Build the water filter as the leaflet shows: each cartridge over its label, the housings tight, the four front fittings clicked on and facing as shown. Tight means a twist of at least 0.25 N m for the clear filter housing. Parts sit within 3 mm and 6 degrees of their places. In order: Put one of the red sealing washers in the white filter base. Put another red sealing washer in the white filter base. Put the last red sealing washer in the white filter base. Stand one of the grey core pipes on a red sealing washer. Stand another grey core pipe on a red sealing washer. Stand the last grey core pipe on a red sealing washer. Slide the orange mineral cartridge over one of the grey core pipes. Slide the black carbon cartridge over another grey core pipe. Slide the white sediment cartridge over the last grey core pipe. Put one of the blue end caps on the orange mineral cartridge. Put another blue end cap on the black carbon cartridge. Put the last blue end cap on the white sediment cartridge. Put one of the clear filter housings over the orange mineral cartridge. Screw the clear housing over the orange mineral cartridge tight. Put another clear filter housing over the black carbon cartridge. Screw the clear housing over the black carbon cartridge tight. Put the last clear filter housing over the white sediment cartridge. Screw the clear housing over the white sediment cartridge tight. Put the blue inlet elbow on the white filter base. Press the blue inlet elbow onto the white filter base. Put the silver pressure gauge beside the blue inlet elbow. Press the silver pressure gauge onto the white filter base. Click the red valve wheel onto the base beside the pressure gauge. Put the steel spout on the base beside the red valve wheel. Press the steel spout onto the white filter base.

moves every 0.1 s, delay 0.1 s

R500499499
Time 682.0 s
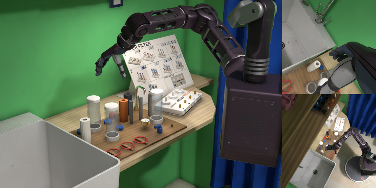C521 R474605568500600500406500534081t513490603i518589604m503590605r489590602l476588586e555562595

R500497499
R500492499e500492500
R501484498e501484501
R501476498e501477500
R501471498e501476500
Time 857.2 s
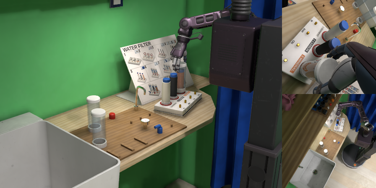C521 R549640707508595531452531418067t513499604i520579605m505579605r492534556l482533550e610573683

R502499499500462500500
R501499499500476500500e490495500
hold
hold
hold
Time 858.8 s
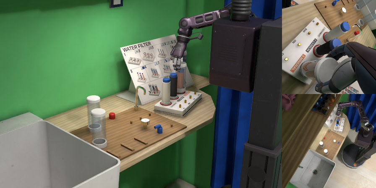C521 R549640707513595530439531427053t512506604i520572605m505572605r492534554l482533549e610571683

R498500501500557501500r500500498l501501498
R499500501500557500500r500500498l500500498
R499500502500557500500r500500498l500500498e507503499
R500500502500557500500
R500500502501557500500i498489499r500500498l500500498
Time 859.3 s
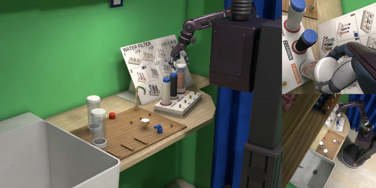C521 R549640707531595507405531508052t513507604i521571605m505572605r492533551l482533546e616571682

R501500502501557500500
R501499502500557500500e490493501
R502500502500557500500r500501498l500501499
R503500501500557500500
R503500500500557500500e481496502
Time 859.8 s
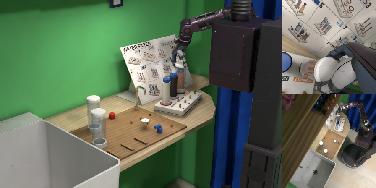C521 R549640708523595478453530583052t514507604i521571605m505571605r492533549l482534544e613570682

R503500500500556500500
R503499500500550500500
R503499499500539500500e487497500
R502499499500524500500
hold
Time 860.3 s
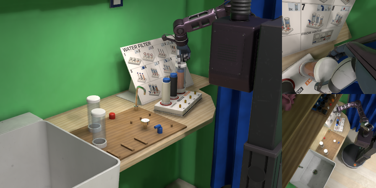C521 R549640708498595468533530589052t514507604i521571605m505571605r492534548l482534543e605568683

hold
hold
R501499499500499500500t499510500i499495500m500496500r500501500
R501499499500498500500t499500500i500500501m500500501r500500499
R501499499500494500500t500498500i500502500m500502500r500499500
R500499499500489500500t500496500i500504500m500504500r500499500
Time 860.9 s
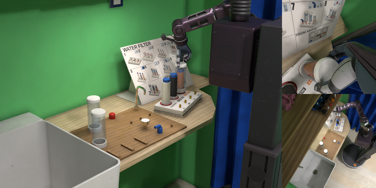C521 R549640708496595469540530587053t514506605i521571605m505571605r492535548l482534543e603568683

R499499498500479501500t499494500i500508499m500507499r500500502l500500501
R498499498500468501500t498495500i499507500m500506500r500500503l500499503
R497499498499454500500t498498500i499504500r500501505
R497499498499445500500t499500500r500500505l501499505e517502499
R497500497500440500500i500499500r500499503
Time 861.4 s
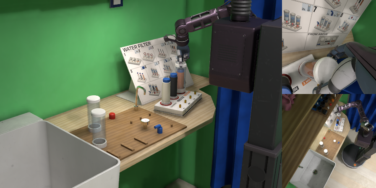C521 R549640708510595470500531595068t513499604i520580605m505578605r492534550l482534546e608569683

R498500496500438501500t500501500r500499502
R499499496500438500500r500500502
R500499496500438500500l500500501
R499499496500438500500
R500500496500438500500
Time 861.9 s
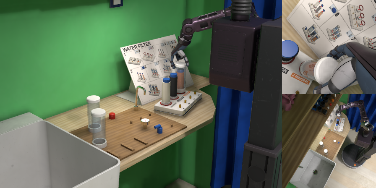C521 R549640707531595492418531548066t513500604i520579605m505578605r492534555l482533549e616571682

R501500496500438499500
R502500497500438499500
R502499497500437500500
R502499497500437500500e484501502
R502499497500438500500
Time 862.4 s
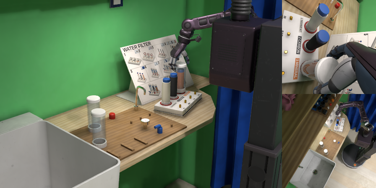C521 R549640707523595523418531452066t513500604i520579605m505578605r492534555l482533550e614574683

R502499498500440500500
R502500498500447500500e481497501
R502500499500458500500e482492501
R501499499500476500500
hold
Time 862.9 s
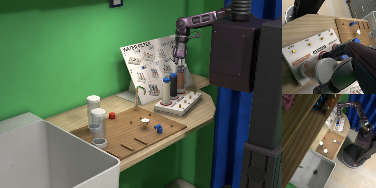C521 R549640707494595532490531405066t513500604i520579605m505578605r492534555l482533550e605573683

hold
R500499500501500500500
R500499499
hold
hold
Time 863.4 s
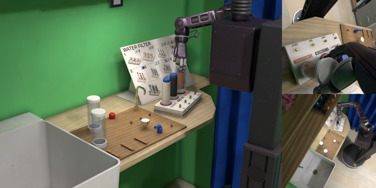C521 R549640707492595531498531405066t513500604i520579605m505578605r492534555l482533550e604573683

R500500499500501500500t500505500i500494500m500495500
hold
R500500498500503500500t500505500i500494500m500495500
R500499498500505500500t500505500i500494500m500495500
R499499498500514500500t499500500i500494500m500495500
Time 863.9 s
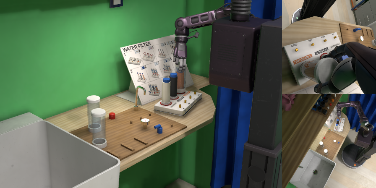C521 R549640707493595531495531405056t513504604i520572605m505573605r492534555l482533550e605573683

R499499498500524500500i500499500m500495500e506497500
R498499499501539500500t501505500i499498500m500499499
R498499500501549500500t502513500i499496500m500497499r500500498l500500499
R497500500500555500500t502520499i499491500m500493499l500500498
R497500500500556500500t502520499i499490500m500491499r500500497
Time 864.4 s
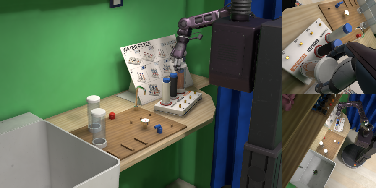C521 R549640707511595531444532423054t512506604i520572605m505572605r492534554l482533549e609572683

R498500500500557500500t502519498i499488499m500490498l501500498
R498500501500557500500r500500498l501500498
R499500501500557500500r500500498
R499500501501557500500i498489499r500500498l500500498
R500500502501557500500
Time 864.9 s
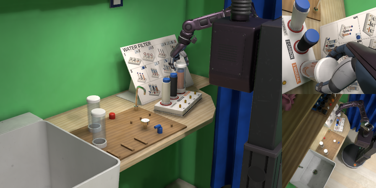C521 R548640707531595508405531502052t512507605i521571605m505571605r492534551l483533546e615571682

R501499502500557500500m500491499r500500498l500500498
R501500502500557500500e497505501
R502500501500557500500
R502500501500557500500r499501498l500501499
R502500501500557499500e483497502
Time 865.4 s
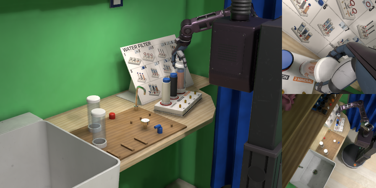C521 R549640708524595479448531580052t513507604i521571605m505571605r492533549l483533544e614571682

R503500500500557499500e480495502
R503499500500556500500
R503500499500550500500t500518498r500501499l500501499e481494501
R503500499500540500500e484492500
R502499499500524500500
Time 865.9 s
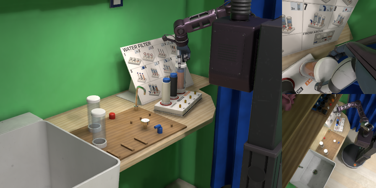C521 R549640708499595468531531590052t514507604i521571605m505571605r492535547l482535543e606570683

hold
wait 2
Rt499509500i499494500m500496500
R500499498500498500500t500501500i500501500m500500501
R500499498500494500500t500498500i500502500m500502500
R500499498500489500500t500496500i500504500m500504500
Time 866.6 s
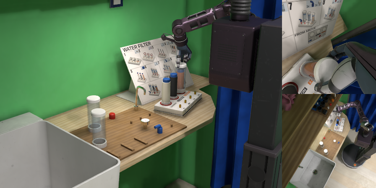C521 R549640708494595469543530585053t514505604i521571605m505571606r492535547l482535543e603568683

R499499499499479500500t499494500i500507500m500507499r500500501l500500501
R498499499499469500500t499494500r500499505l501498503
R497500498500458501500t499497500r500499504l500499503e515500499
R498500498500450501500t499500500i499501500m500501500l500498505
R498499497500445500500r500500502
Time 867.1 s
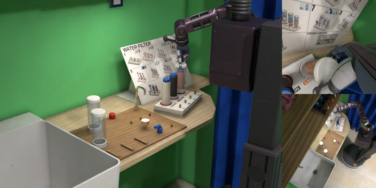C521 R549641708508595469505531595068t513499604i521579605m505579605r492534550l482534545e607568683

R498499497500444500500i499499500l501499503
R498499496500445500500r500500502
R499499497500445500500r500500502l501500501
R500499497500445500500l500500501
R500500496500444500500r500500502
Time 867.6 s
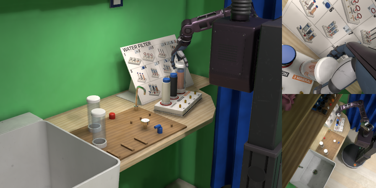C521 R549640707530595487426531560067t513500604i520578605m505579605r492534553l482533549e615571682

R500500496500445500500
R500500496500445500500
R501499497500445500500r500500501
R501499497500444500500e491502501
R502499497500444500500
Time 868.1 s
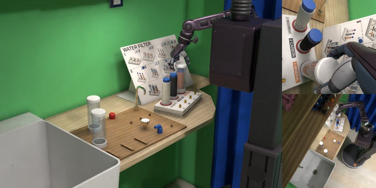C521 R549640707528595516408531476066t513500604i520578605m505579605r492534555l482533550e615574682

R502499497500444500500e484499502
R502500498500445500500
R502499499500445500500
R502500499500452500500e482499501
R502500499500461500500e484491500
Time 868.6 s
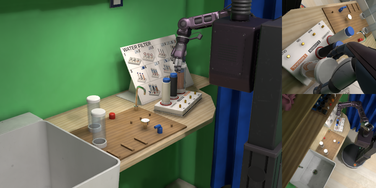C521 R549640707500595532475531408066t513500604i520578605m505579605r492534556l482533550e606574683

R501499499501477500500
hold
R501499498500498500500
hold
hold
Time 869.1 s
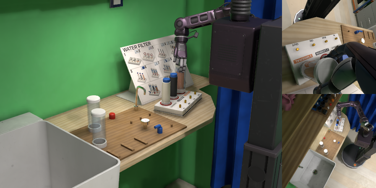C521 R549640707491595531501531405066t513500604i520578605m505579605r492534556l482533550e604572683

hold
R499500499t500505500i500495500m500495500
R499500499501502500500
R499500499501503500500t500505500i500495500m500495500
R499499499500505500500t500505500i500495500m500495500
R499499499500513500500t500499500i500495500m500495500
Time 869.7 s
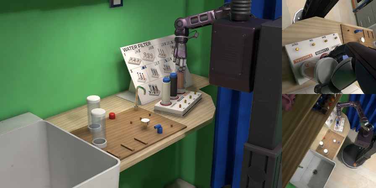C521 R549641707492595531498531405057t513504604i520573605m505574605r492534556l482533550e604572683

R499499499500524500500t500499500i500499500m500495500
R498499499500539500500t501504500i500498500m500499500
R498500500500550500500t501513500i500495500m500496499r500500498l500500499e517496498
R498500500500555500500t501519499i499491500m500493499l501500498
R498500500501556500500t502520499i499490500m500491499r500500497
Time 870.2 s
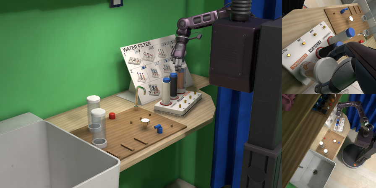C521 R549641707508595531454531417054t512505604i520572605m505571605r492534555l482533550e608572683

R498500500501557500500t502519498i499489499m500490498l501501498
R498500500500557501500r500500498l501500498e516503498
R498500501500556501500r500500498l500500498
R499500501500557500500r500500498l500500498
R499500501500557500500e502502500
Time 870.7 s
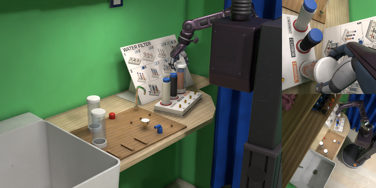C521 R548641707530595509405530500052t512506604i520571605m506570605r492534551l483533546e616571682

R500500501500557500500r500500498l500500498
R500500501500557500500
R501500501500557499500
R501500501500557499500t504519498m499491499r500501498l500501499
R502500501500557499500e482495502
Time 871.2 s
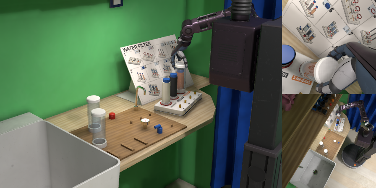C521 R549641708526595482438530573052t511506604i520571605m506570605r492534549l482533544e614571682

R502499500500557500500
R502499500500555500500e482494501
R501500499500550500500
R501500499500540499500t501519499r499501499l500501499e482492500
R500499499500524500500
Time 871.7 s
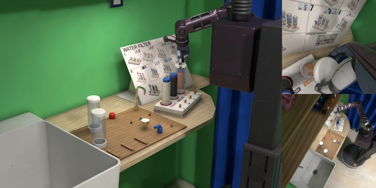C521 R549641708499595469528530591052t513506604i520571605m505570605r492535548l482534543e605569683

hold
R500500499499502500500
hold
hold
Rt502510500i499495500m500496500
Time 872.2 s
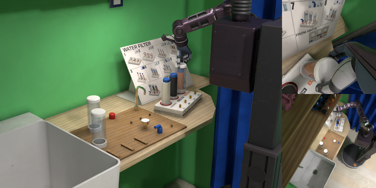C521 R549641708495595469541530586052t511506605i520571605m505570605r491535547l482535543e603568683

R500499499500498500500t499500500i500499500m500499500
R499499499500495500500t500498500i500502500m500502500
R499500499500490500500t500496500i500504500m500504500
R499500499500480500500t500494500i500508500m500508500r500500501l500500501
R499500499500468500500t501495500r501498503l501498502e509499500
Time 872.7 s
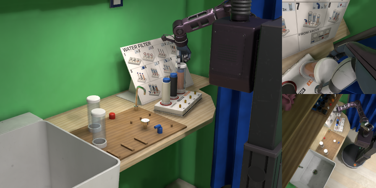C521 R549641708498595469532530590059t511502605i520574605m504573605r491535547l482535543e604568683

R498499498499456500500t501498500i500504500m501504500r500499505l500498504
R497499497499447500500t501501500l500499503
R497499497500442500500r500500502l500500502
R498499497500441500500i500499500r500500502l500501503
R499499497500441500500
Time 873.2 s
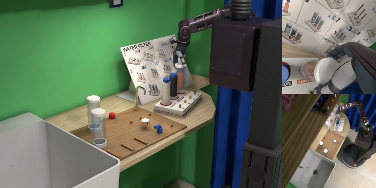C521 R548641708522595477456531585066t512500605i520579605m505578605r492534552l482533547e611569683

R499499496500440500500r500500502l500500501
R500500496500440500500r500500502l500500501
R500499496500441500500
R501499496500440500500r500500502
R501499497501440500500
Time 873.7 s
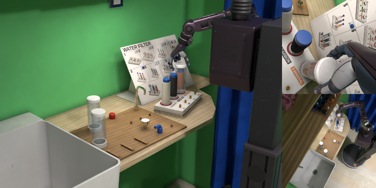C521 R548641707531595506405531508066t512500605i520578605m505578605r492534555l481534549e616572682

R501500497501440500500l501499501
R501500497500440500500e485503502
R502500497500440499500
R502499498500441499500e480500502
R503499498500441500500
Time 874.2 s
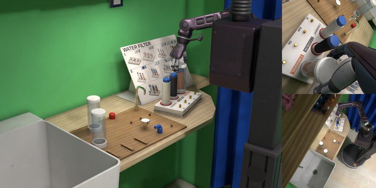C521 R549641707511595530444531423066t512500605i520578605m505578605r492534556l482533550e611574683

R503499499500442500500
R502500499500449500500
R502500500500459500500
R501499499501476500500e488487500
hold
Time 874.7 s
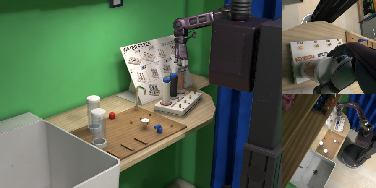C521 R549641707485595528521531407066t512500605i520578605m505578605r492534556l482533550e602574684

hold
hold
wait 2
R501500499500501500500t500505500i500494500m500495500
hold
R501500498500503500500i500494500m500495500
